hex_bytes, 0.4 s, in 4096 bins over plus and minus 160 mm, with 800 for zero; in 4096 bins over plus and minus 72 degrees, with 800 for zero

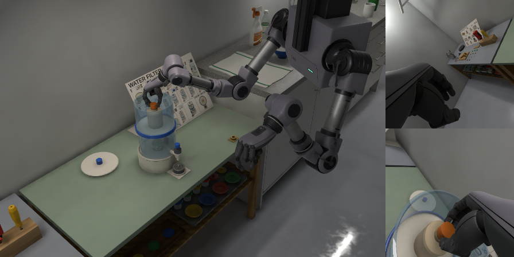R -202 914 1520, 1 100 -1, -96 1 29, 25, tips 15 26 124, 22 67 125, 5 65 125, -12 42 57, -28 39 52. L 148 808 953, -15 93 -33, 91 26 32, 24, tips 15 -27 124, 22 -67 126, 5 -66 125, -11 -40 66, -27 -38 59. Base. Camera 1245, -2 57 82, 100 3 0

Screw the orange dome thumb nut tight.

8067F68047FE80AD0FE678058207EF8007FC7FF80080980C7FF802811800800800800800800800800800BE9800800800800800800800800800800800800800800800800800800
